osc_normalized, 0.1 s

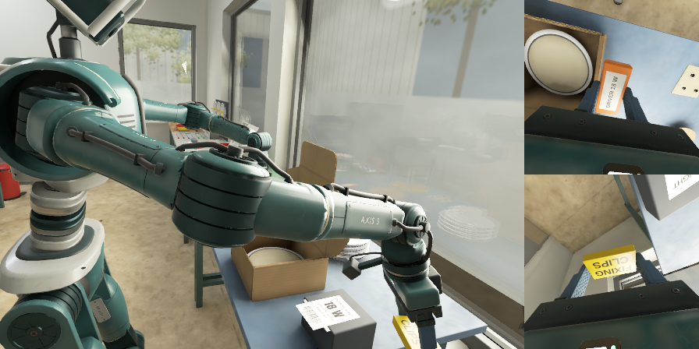R 592 -433 145, 29 -10 -95, 34 94 0, 79. L 485 147 161, -1 1 -100, 2 100 1, 42. Base. Camera 184 -757 527, 32 91 -26, 95 -32 6

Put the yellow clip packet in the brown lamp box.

[0.000, 0.000, 0.000, 0.000, 0.000, 0.000, -0.37, 0.031, -0.142, -0.022, 0.003, -0.004, 0.008, 0.32, 0.000, 0.000, 0.000]
